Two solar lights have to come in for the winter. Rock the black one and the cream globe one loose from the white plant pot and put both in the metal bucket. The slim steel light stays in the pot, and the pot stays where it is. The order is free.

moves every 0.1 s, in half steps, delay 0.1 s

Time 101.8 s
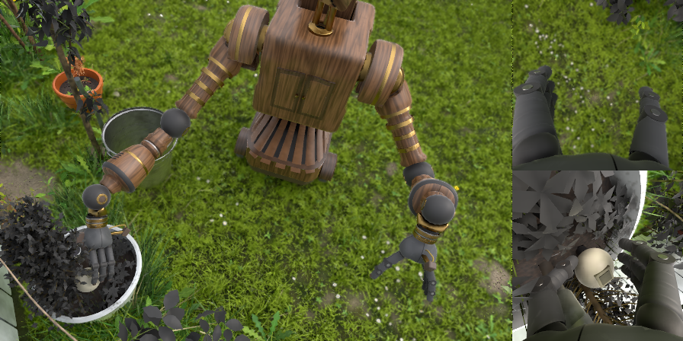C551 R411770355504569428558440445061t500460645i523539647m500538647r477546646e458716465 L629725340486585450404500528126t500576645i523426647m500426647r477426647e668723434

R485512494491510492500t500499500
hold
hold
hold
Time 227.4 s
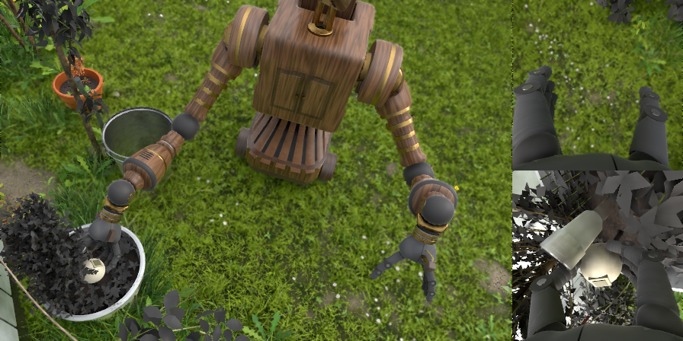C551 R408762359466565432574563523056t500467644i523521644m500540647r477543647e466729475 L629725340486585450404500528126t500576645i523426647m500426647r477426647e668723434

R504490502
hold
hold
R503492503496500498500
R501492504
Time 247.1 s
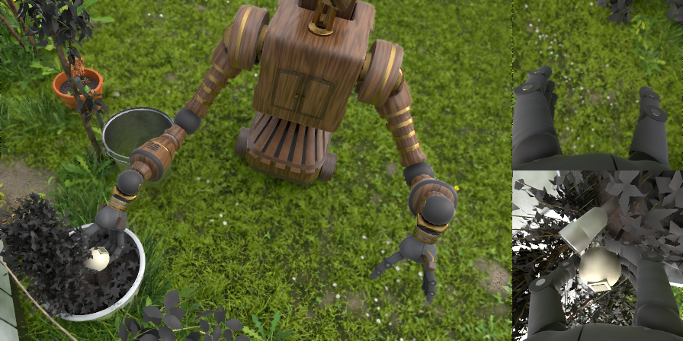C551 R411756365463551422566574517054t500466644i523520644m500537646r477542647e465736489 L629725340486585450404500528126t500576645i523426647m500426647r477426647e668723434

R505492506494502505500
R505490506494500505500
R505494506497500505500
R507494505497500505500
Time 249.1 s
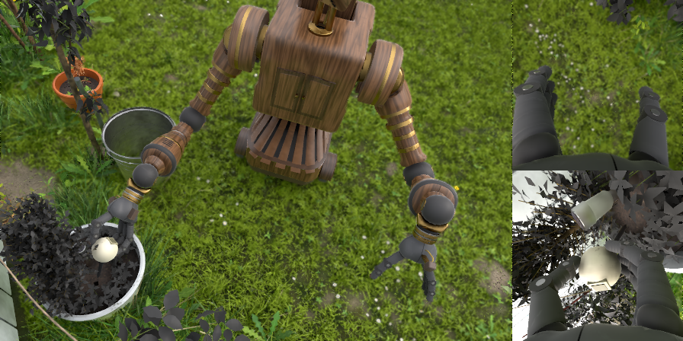C551 R418749370457541419558581511054t500466644i523520644m500537646r477542647e469740497 L629725340486585450404500528126t500576645i523426647m500426647r477426647e668723434

R516482507
R514480507
R514480507
R514478507
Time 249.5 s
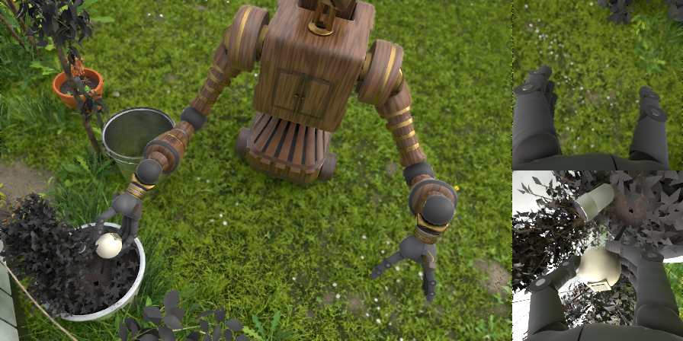C551 R421744371458541419558581511054t500466644i523520644m500537646r477542647e469741498 L629725340486585450404500528126t500576645i523426647m500426647r477426647e668723434

R514478507
R514474507
R514474507
R511472507
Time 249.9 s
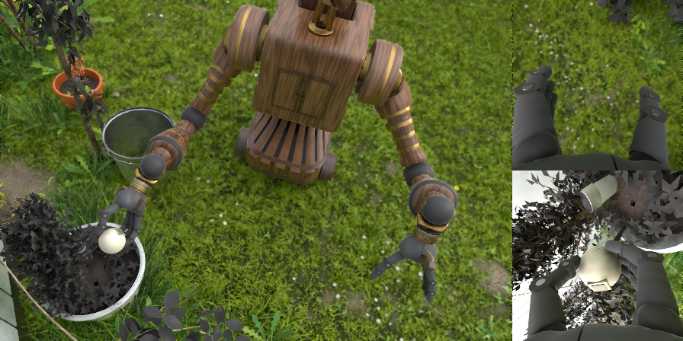C551 R424739373458541419558581511054t500466644i523520644m500537646r477542647e470741499 L629725340486585450404500528126t500576645i523426647m500426647r477426647e668723434

R511470507
R512470505
R512472505
R510478505
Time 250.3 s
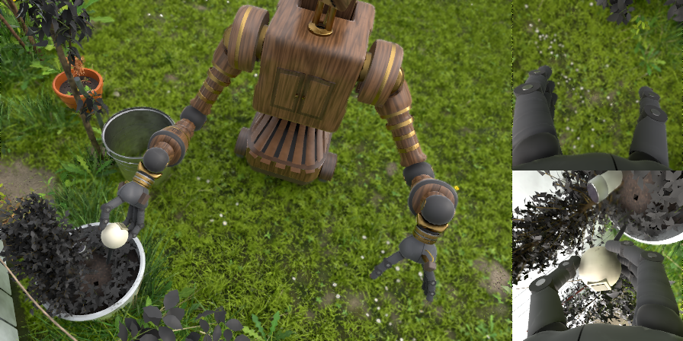C551 R427733374458541419558581511054t500466644i523520644m500537646r477542647e469741499 L629725340486585450404500528126t500576645i523426647m500426647r477426647e668723434

R505486503
R503492500
hold
hold
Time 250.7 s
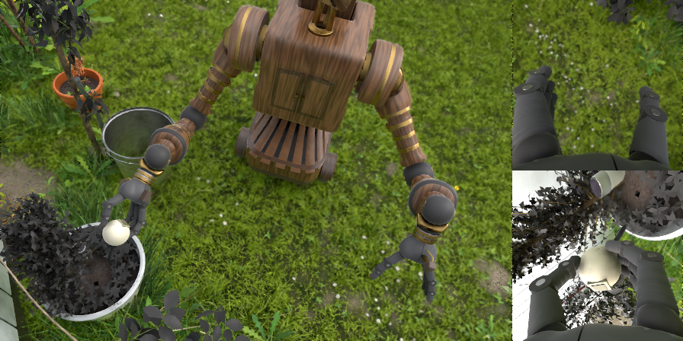C551 R427731374458541419558581511054t500466644i523520644m500537646r477542647e469741498 L629725340486585450404500528126t500576645i523426647m500426647r477426647e668723434

hold
R500496500 L500496500
R500486500e501486502 L500486500e500486500
R498472501e501470502 L500472500e501470502
R500458503e501460502 L500458500e500460500
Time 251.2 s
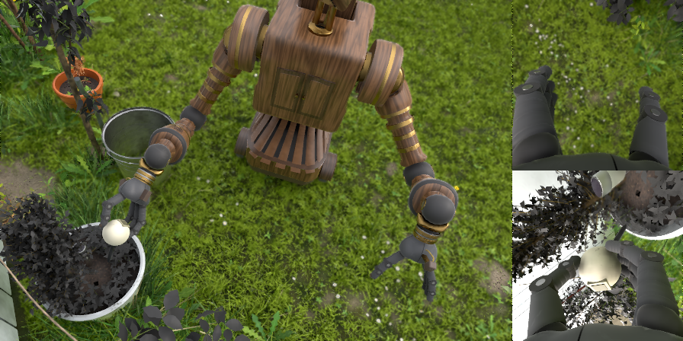C551 R427728374458541419558581510054t500466644i523520644m500537646r477542647e469738498 L629722340486585450404500528126t500576645i523426647m500426647r477426647e668719434

R501450502e499458498 L500450500e500456497
R500448500e497456497 L500448500e499456496
R500454500e499458498 L501454502e502458499
R500458500e500460500 L500460500e501460502
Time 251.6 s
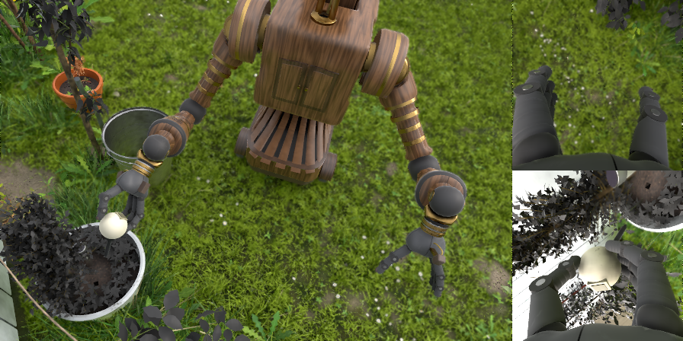C551 R427719374458541419558581511054t500466644i523520644m500537646r477542647e469728498 L629712340486585450404500528126t500576645i523426647m500426647r477426647e668710433

R500460500e500460500 L500462500e498460501
R500458500e500460500 L498458501e500460500
R500460500e500460500 L498460501e500460500
R500458500e500460500 L500460500e500460500
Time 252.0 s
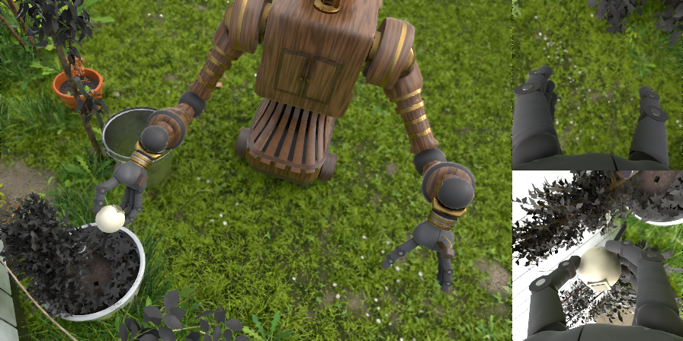C551 R427708374458541419558581511054t500466644i523520644m500537646r477542647e469719498 L629702340486585450404500528126t500576645i523426647m500426647r477426647e668701433

R500460500e500460500 L500460500e500460500
R500458500e500460500 L500460500e500460500
R501464502e503462503 L500464500e501462504
R501476502e504468505 L501478502e501468507
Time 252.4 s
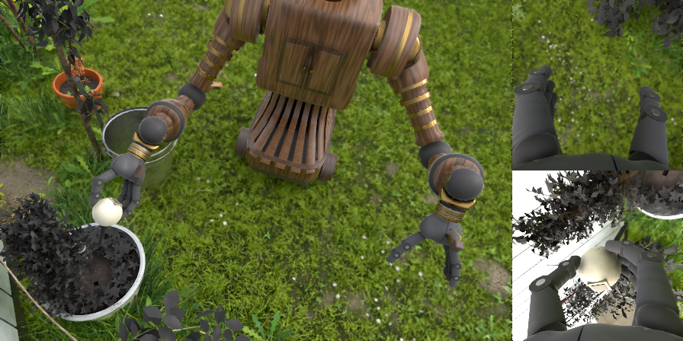C551 R427700374458541419558581511054t500466644i523520644m500537646r477542647e469710498 L629694340486585450404500528126t500576645i523426647m500426647r477426647e668692434

L501492502
L500498500
hold
hold
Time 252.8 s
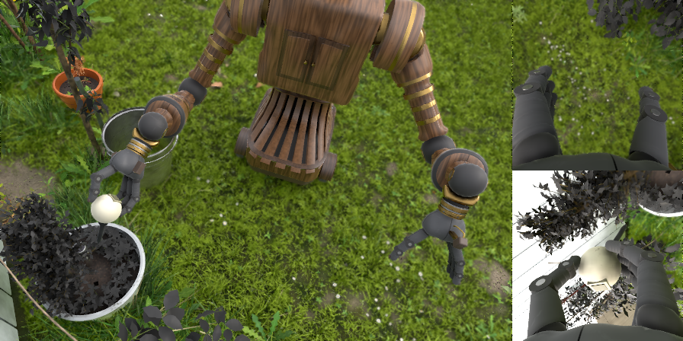C551 R427699374458541419558581511054t500466644i523520644m500537646r477542647e469709499 L629693340486585450404500528126t500576645i523426647m500426647r477426647e668690434

hold
R497502515506500500500
R496508535513498502500
R494516558519496504500
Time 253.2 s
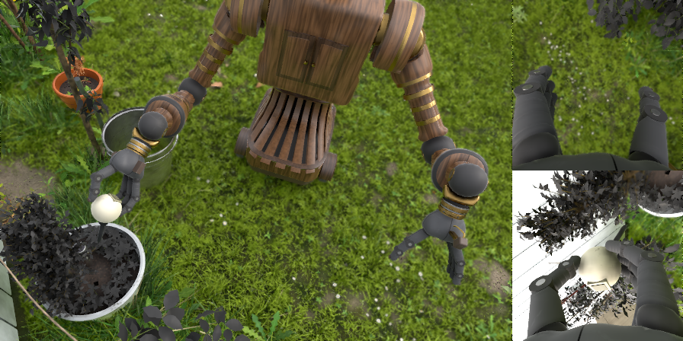C551 R427700377457543420557581513054t500466644i523520644m500537646r477542647e467708501 L629693340486585450404500528126t500576645i523426647m500426647r477426647e668690434

R494520576528496505500
R493522585532494507500
R493524587534494506500
R493526587532496504500
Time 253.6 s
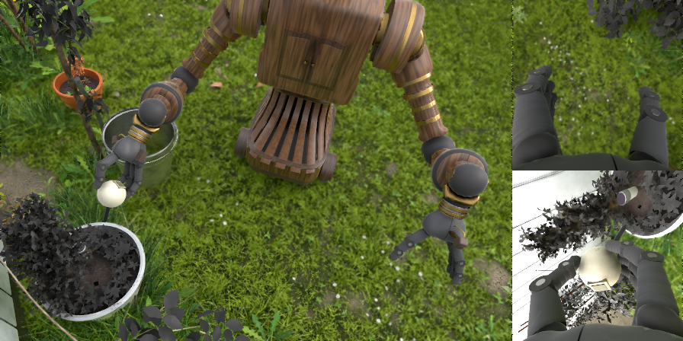C551 R425706396458559431552578535054t500466644i523520644m500537646r477542647e456703516 L629693340486585450404500528126t500576645i523426647m500426647r477426647e668690434

R494526586532496504500
R496524585534496503500
R496524585534498503500
R497526586534500503500
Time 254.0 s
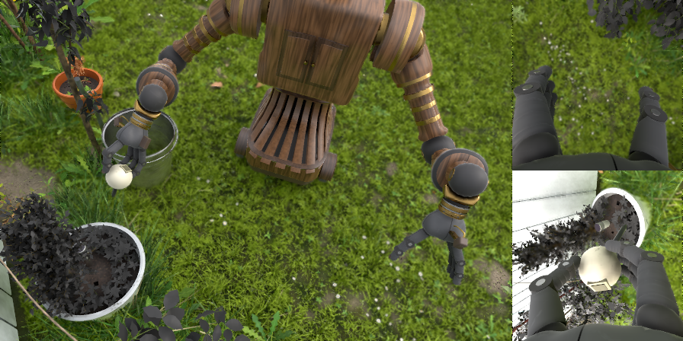C551 R424711413458572444549570552054t500466644i523520644m500537646r477542647e445692529 L629693340486585450404500528126t500576645i523426647m500426647r477426647e668690434

R499526585534502503500
R499528585535502502500
R500532587534504500500
R501534588533506498500
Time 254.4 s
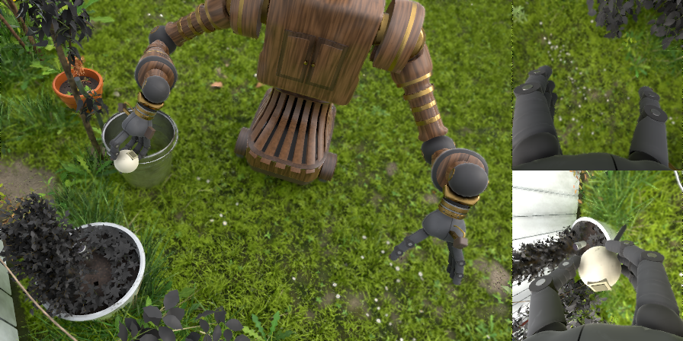C551 R424718433456583465548555568054t500466644i523520644m500537646r477542647e438680538 L629693340486585450404500528126t500576645i523426647m500426647r477426647e668690434

R501538588531508500500
R501542585530510498500
R503544584527510495500
R504548583525512495500
